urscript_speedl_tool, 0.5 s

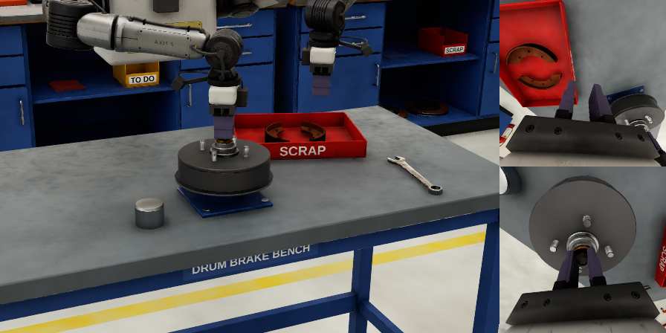R -46 527 1567, 0 100 0, 8 0 100, 18. L 175 493 1784, 0 100 0, -15 0 -99, 25. Base. Camera 682, 1 36 93, 100 -1 0

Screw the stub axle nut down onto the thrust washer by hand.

speedl(in_tool([0.000, 0.000, 0.001, 0.01, 0.00, 2.20]), a=5) # right
rq_move(255) # right
speedl(in_tool([0.000, 0.000, 0.000, 0.00, 0.00, 0.00]), a=5) # left
rq_move(187) # left
set_base([0.000, 0.000, 0.000])
